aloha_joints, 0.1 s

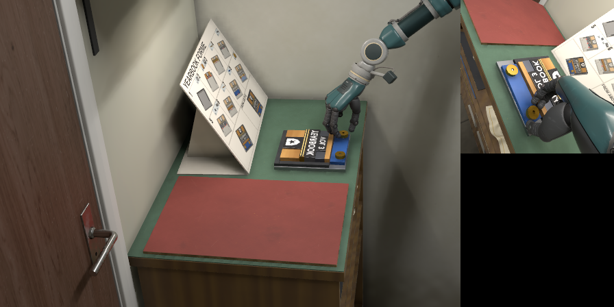R joints 48 104 -83 109 117 -23 -44, 364 -436 46, -1 -1 -100, 89 45 -1, 29, tips 15 25 124, 23 69 125, 6 69 125, -10 40 66, -21 39 59. Torso joints 735. Base. Camera 476 1349 1096, 9 -85 -52, -99 -6 -9
[0.846, 1.810, -1.451, 1.904, 2.049, -0.407, -0.775, 0.30, 0.015, 0.025, 0.124, 0.023, 0.069, 0.125, 0.006, 0.069, 0.125, -0.010, 0.040, 0.066, -0.021, 0.039, 0.059, 0.735, 0.000, 0.000, 0.000]

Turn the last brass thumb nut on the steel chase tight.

[0.967, 1.761, -1.517, 1.802, 2.263, -0.616, -1.195, 0.31, 0.015, 0.025, 0.124, 0.024, 0.069, 0.125, 0.006, 0.068, 0.125, -0.010, 0.040, 0.066, -0.021, 0.039, 0.059, 0.735, 0.000, 0.000, 0.000]
